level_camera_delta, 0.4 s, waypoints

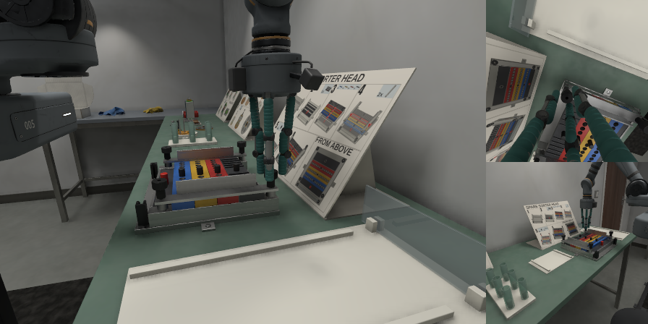R 49 157 459, 1 100 0, -20 0 -98, 32. Base. Camera 248, -1 30 96, 100 2 0

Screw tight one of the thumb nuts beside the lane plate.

R500500500501604500482
